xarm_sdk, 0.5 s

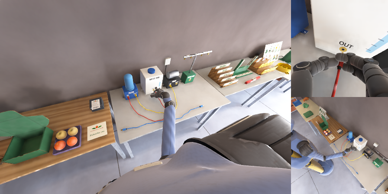R 804 -452 55, 79 -6 -61, 12 -96 26, 0, tips 0 -13 159, 15 -1 157, -15 18 162. Base. Head -24 49. Camera 125 -36 890, 60 -26 -76, -41 -91 0
arm.set_servo_cartesian([803.7, -451.7, 55.3, 157.3, -48.6, 24.8])
arm.set_gripper_position(0)
arm.move_thumb(0.0, -13.1, 159.3)
arm.move_index(15.2, -1.1, 157.4)
arm.move_middle(-15.2, 18.1, 162.1)
base.move(0.0, 0.0, 0.0)
head.move(-23.9, 49.0)

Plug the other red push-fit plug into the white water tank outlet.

arm.set_servo_cartesian([818.7, -451.2, 55.4, 156.2, -49.2, 24.5])
arm.move_thumb(0.0, -5.6, 154.7)
arm.move_index(15.2, -3.0, 156.1)
arm.move_middle(-15.2, 5.7, 156.2)
